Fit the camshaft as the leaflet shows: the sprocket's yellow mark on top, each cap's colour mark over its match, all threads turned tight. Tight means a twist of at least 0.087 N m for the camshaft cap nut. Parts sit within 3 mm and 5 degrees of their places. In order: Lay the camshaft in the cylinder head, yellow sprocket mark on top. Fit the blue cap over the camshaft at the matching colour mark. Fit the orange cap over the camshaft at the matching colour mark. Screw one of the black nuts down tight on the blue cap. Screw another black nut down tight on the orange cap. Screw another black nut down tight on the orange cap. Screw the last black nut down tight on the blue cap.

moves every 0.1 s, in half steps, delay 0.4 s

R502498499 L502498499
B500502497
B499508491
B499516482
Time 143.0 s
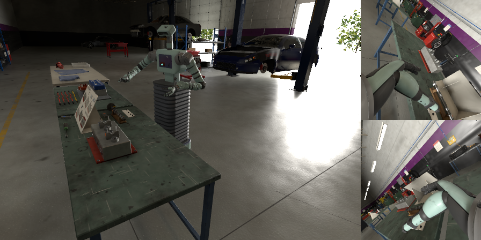C522 R361607765560505420421491440081t513490603i518589604m503590605e383584876 L469611679403507478477468592081t513510603i518411604m503411605e561611757

B499524472
B499531463
B499538456
B499545448
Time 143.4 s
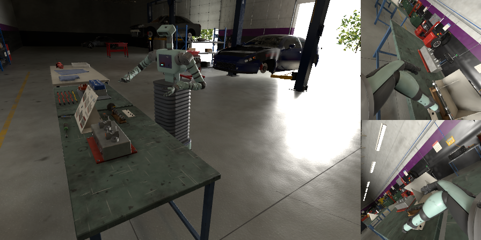C522 R362607767558505419419491441081t513490603i518589604m503590605e385584876 L468610678402508480479468592081t513510603i518411604m503411605e562611755

B499551441
B499556435
B499560430
R501496496 B500563426
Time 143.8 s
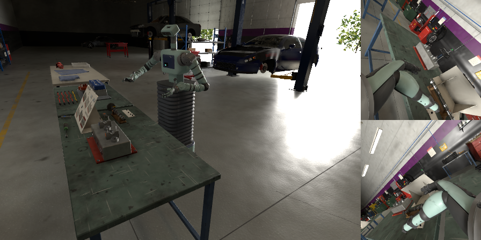C522 R371607771548505412413491452081t513490603i518589604m503590605e404584877 L466610670401508492490468594081t513510603i518411604m503411605e567610738

B500566423
B500568421
B500568420
B500568420
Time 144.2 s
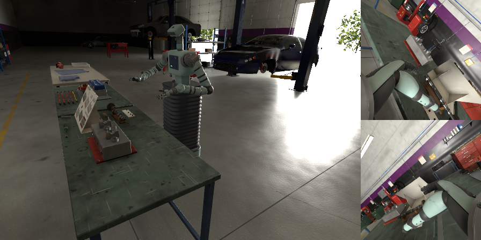C522 R387607776529505404405491470081t513490603i518589604m503590605e440584874 L459610658401507513510468594081t513510603i518411604m503411605e572610705

B500567422
B500565425
B500562428
B499558432
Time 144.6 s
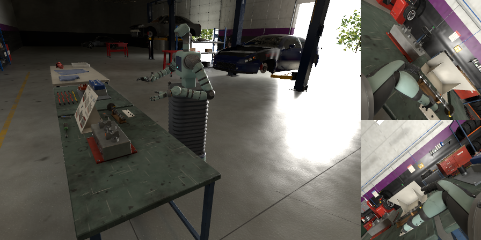C522 R407606778505505400401491495081t513490603i518589604m503590605e481584860 L448610646407507536532468589081t513510603i518411604m503411605e569611665

B499553438
B499548444
B499542451
B499535459
